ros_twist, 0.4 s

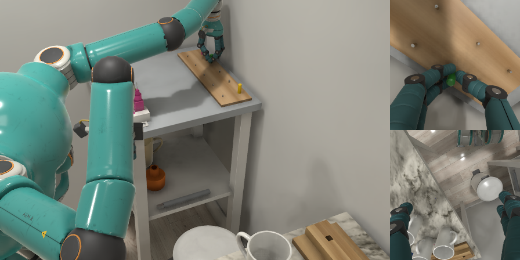R 331 -184 191, 0 0 -100, 0 100 0, 126, tips 0 -75 146, 12 74 147, -12 74 147. L 530 619 33, 1 -1 -100, -86 51 -1, 0, tips 0 8 145, 12 -7 146, -12 -9 147. Base. Camera 467 -889 847, 1 80 -60, 100 0 2

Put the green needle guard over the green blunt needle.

right_twist: {linear: {x: 0.000, y: 0.000, z: 0.000}, angular: {x: 0.00, y: 0.00, z: 0.00}}
right_gripper: {position: 0.126}
right_thumb: {thumb_x: 0.000, thumb_y: 0.000, thumb_z: 0.000}
right_index: {index_x: 0.000, index_y: 0.000, index_z: 0.000}
right_middle: {middle_x: 0.000, middle_y: 0.000, middle_z: 0.000}
left_twist: {linear: {x: -0.028, y: -0.020, z: 0.060}, angular: {x: 0.00, y: 0.00, z: 0.11}}
left_gripper: {position: 0.000}
left_thumb: {thumb_x: 0.000, thumb_y: 0.000, thumb_z: 0.000}
left_index: {index_x: 0.000, index_y: 0.000, index_z: 0.000}
left_middle: {middle_x: 0.000, middle_y: 0.000, middle_z: 0.000}
cmd_vel: {linear: {x: 0.000, y: 0.000}, angular: {z: 0.000}}
